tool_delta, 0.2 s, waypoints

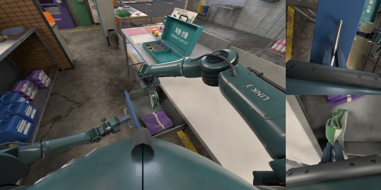R 73 486 478, 31 92 26, -87 38 -32, 9. L -95 579 320, 79 17 59, 17 -98 6, 12. Base. Head 0 48. Camera 1311, 0 74 67, 100 0 0

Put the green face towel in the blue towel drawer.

R502537508498500500497 L500500500500500501489 B500500500 E499500
